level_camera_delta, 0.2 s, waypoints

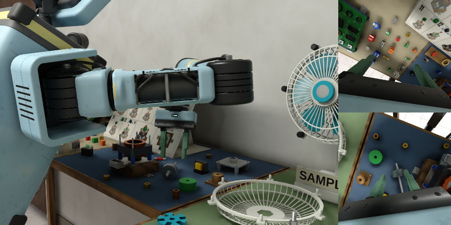R 16 299 1058, -6 96 -29, -98 0 22, 48. L -340 200 1466, 0 100 0, 88 1 -48, 110. Base. Camera 371, 0 17 99, 100 -1 0

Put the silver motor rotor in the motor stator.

R510486550461500510474 L500500500499501500500 B500500500
